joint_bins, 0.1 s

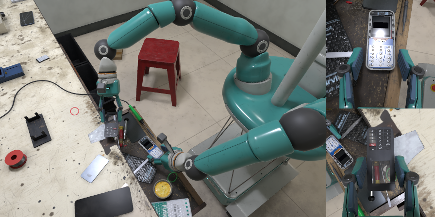R joints 15 51 59 21 59 91, 673 -255 825, 30 54 -79, 87 -48 0, 46. L joints -11 66 84 60 29 56, 576 -103 700, 14 -73 -67, -98 -18 -1, 57. Torso joints 426. Camera 770 229 1451, -34 -52 -78, -84 54 1

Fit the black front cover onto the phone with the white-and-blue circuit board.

127 126 131 127 135 117 96 128 128 128 128 128 128 150 128
